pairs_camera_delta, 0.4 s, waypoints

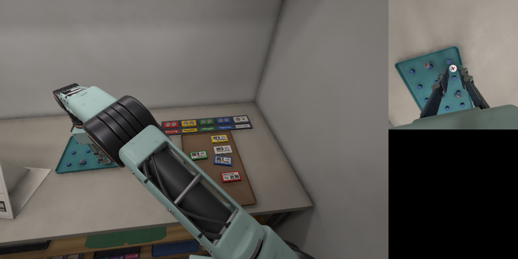R -360 105 735, 0 71 70, 13 70 -71, 29. Base. Camera 638, 0 -71 -70

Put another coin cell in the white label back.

position x=+1 y=+14 z=+15 rotation rx=+0.0 ry=-1.0 rz=-0.5 | base forward=+0 left=+0 turn_left=+0.0
